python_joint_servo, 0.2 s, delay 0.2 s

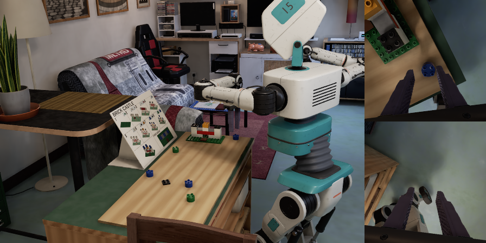R joints 134 92 -111 133 -75 108 -97, 280 -370 194, 0 0 -100, -63 -78 0, 44. L joints 89 9 -92 86 -91 87 86, 445 -15 75, 0 0 -100, 16 -99 0, 44. Torso joints 333. Base. Camera -897 1406 803, 74 -59 -33, -64 -77 -4
right.servo_j([2.335, 1.604, -1.936, 2.319, -1.309, 1.878, -1.700])
right.gripper.move(0.044)
left.servo_j([1.547, 0.162, -1.614, 1.506, -1.593, 1.527, 1.506])
left.gripper.move(0.044)
torso.move(0.333)
base.move(0.000, 0.000, 0.000)

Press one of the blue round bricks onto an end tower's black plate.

left.servo_j([1.517, 0.149, -1.631, 1.507, -1.613, 1.499, 1.488])
